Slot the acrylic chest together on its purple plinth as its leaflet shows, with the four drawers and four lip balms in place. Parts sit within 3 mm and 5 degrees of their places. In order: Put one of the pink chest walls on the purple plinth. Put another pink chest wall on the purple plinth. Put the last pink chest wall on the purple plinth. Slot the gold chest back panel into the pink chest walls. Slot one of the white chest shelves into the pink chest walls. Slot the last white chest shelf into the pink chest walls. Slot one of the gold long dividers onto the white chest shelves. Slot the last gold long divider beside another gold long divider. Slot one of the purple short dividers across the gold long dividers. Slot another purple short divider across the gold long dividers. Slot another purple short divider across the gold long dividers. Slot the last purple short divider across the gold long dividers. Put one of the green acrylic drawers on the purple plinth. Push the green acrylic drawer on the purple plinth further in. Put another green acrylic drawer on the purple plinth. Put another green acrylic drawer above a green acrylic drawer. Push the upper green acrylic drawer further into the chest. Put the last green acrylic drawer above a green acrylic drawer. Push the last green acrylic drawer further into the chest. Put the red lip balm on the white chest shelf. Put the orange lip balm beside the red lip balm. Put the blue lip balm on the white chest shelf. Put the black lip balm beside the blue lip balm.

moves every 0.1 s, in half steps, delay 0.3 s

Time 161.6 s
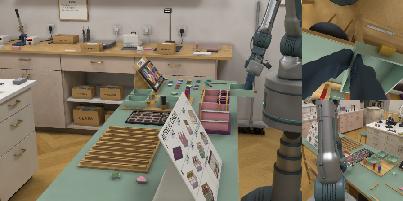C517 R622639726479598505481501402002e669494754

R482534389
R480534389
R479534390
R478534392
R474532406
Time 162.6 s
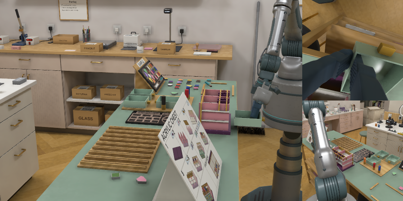C517 R613657674480598505481501402002e656517718

hold
hold
R495496502
R487496505497500501500
R481496507
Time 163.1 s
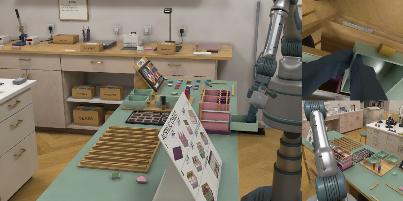C517 R611658672480598504481500402002e654519717

R484496506
R490496502
hold
hold
hold
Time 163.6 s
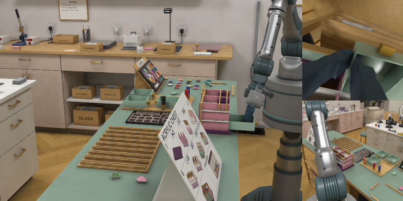C517 R607658673480598503481499402002e652519718

R484498506
R463498509500498500500
R447498513
R446498512
R455498512
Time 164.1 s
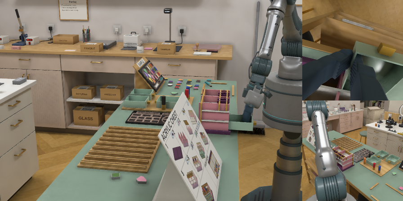C517 R602658674480598503481500402002e650520719

R468498507
R485498504
R496498503500500500510
R502498501500500500507
hold
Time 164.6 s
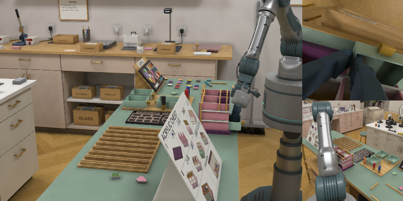C517 R592659676480598503481500402002e645522720

hold
R502494501
R505476498
R512456493
R529446481
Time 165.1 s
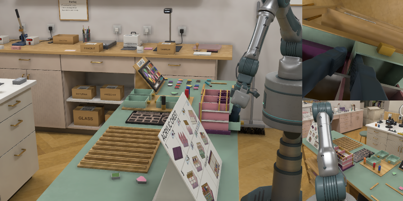C517 R592659676480598503481500402013e644522720

R546450469
R562470454
R570492447
R556524456502500501500
R534542470
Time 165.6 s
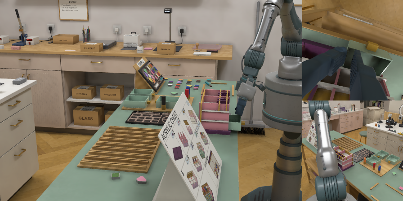C517 R600648669480598503481499402013e652517721

R505542489
R484528501
R467512509
R457502511
R451496510
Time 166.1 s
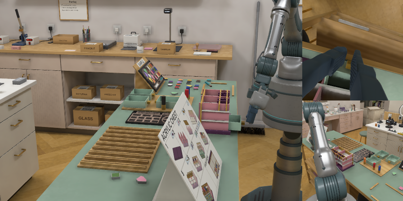C517 R605657663479598504481500402013e653522714

R453496511
R464498510
R475498506
R489498504
hold
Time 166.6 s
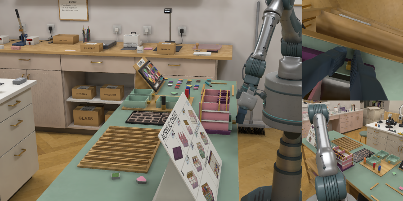C517 R594657665480598504481500402013e647525715

hold
R502496501
hold
hold
R502496501
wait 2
R514478498
R523454498
R521420499
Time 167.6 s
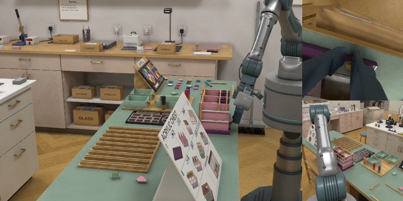C517 R593657665480598504481500402013e646525715

R506400505
R491388514499500497500
R479390525500500496500
R462406546499500493500
R450426563500502491500
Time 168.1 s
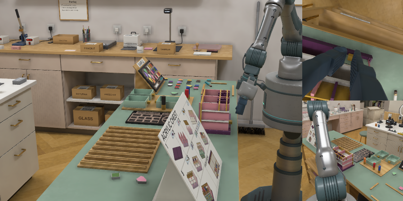C517 R595638666480598504481500402013e652515723

R439454577498502490500
R434476584498500490500
R431498589498500490500
R429510588500502491500
R429516588501502489500
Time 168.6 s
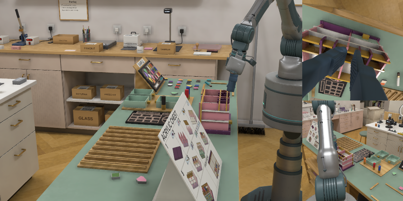C517 R582622682487599502481499402013e649508737

R429516588499500488500
R429514588498500490500
R431516589498502490500
R432516587500502491500
R430516586498500490500
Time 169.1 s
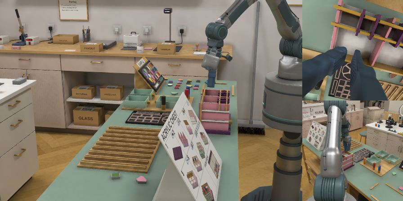C517 R565625702497600501481500402013e636512745

R430516586498500490500
R429516588498500490500
R429516588500502491500
R429514588500502491500
R432514587498500490500
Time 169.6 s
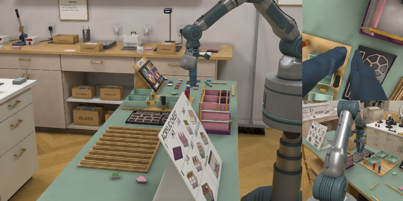C517 R545631726507600498480500402013e621522754

R432516587498500490500
R433524585498500490500
R436534578500500491500
R451552561499500493500
R469562543
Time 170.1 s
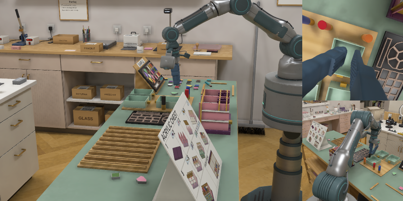C517 R528635747516599497479500402013e605540765

R486560524
R496546509
R501524503
R502508501500500500500
hold
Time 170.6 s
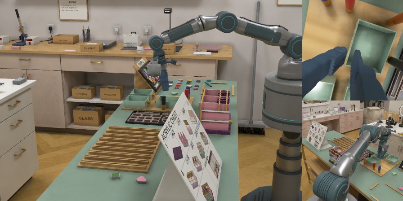C517 R518649759521598496479500402013e596559770

hold
hold
hold
R506496501
hold
R506496501
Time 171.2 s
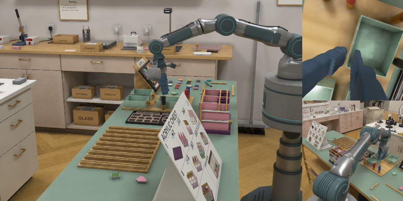C517 R518651759521598496479500402013e596560770

hold
hold
hold
R502512501
R501528503
R503538504500502500500
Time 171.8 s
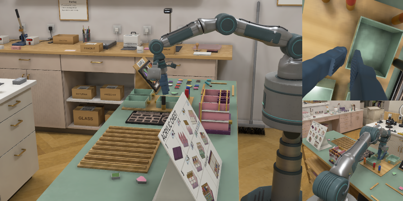C517 R519651759521598496479500402013e596559769

R504536506
R505528504
R505520504
hold
R503500504499500502487
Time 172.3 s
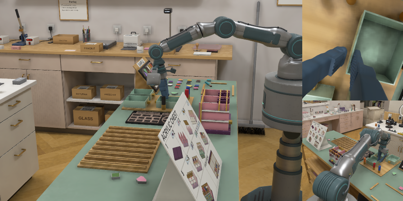C517 R518660759521598496478500402013e595564770

R504496502
hold
hold
R504492502
R504472511503500499500
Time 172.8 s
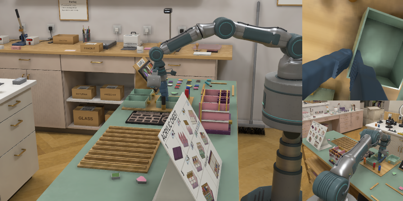C517 R518661759520598495478500402002e594564770

R504444520
R510416536505498498500
R516398545508494497500
R527390531511482496500
R535388501508470497500
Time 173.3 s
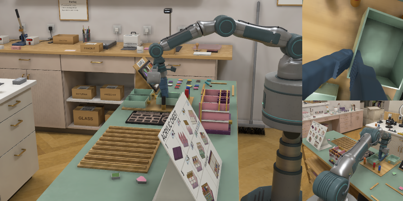C517 R519652763521598498479502402002e596559771

R541398464505458498500
R546410440503452499500
R550428422501448498500
R552440414499446497500
R554452410497446496500
